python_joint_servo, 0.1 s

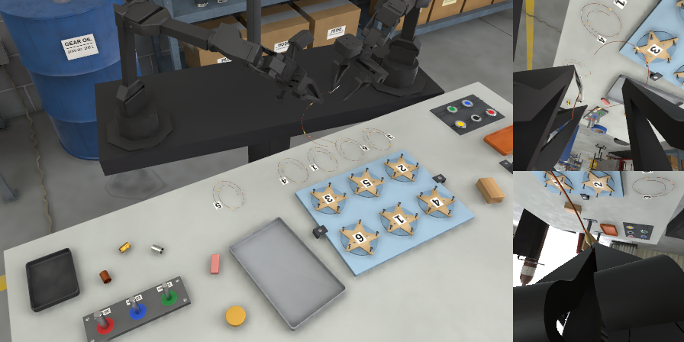R joints 45 12 82 35 41 -77, 404 -15 254, 24 77 -59, -90 -5 -43, 0. L joints 46 23 53 17 82 -20, 391 44 254, 5 -46 -89, 92 36 -14, 40. Camera 1136 -404 870, -65 20 -73, 29 96 0
right.servo_j([0.789, 0.206, 1.424, 0.604, 0.721, -1.342])
right.gripper.move(0.000)
left.servo_j([0.801, 0.399, 0.931, 0.296, 1.429, -0.350])
left.gripper.move(0.040)

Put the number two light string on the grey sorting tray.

right.servo_j([0.704, 0.238, 1.400, 0.669, 0.781, -1.520])
left.servo_j([0.773, 0.325, 1.029, 0.307, 1.420, -0.384])
